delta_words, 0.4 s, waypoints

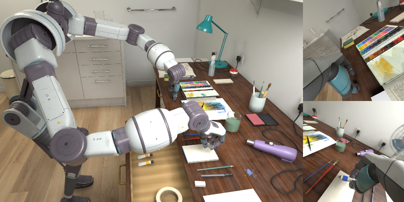R 256 673 750, -3 98 17, 97 -1 23, 3, tips 22 44 153, 30 68 155, 5 68 154. L 148 730 1293, 0 100 0, 14 0 -99, 19, tips 22 -31 153, 23 -84 154, 9 -55 83. Camera 863, 0 51 86, 100 0 0

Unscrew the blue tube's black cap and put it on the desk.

R left 3 down 6 near 2 close 3t503513496i499490496m500497499 L up 9 open 2t499501500i500498501m500500509
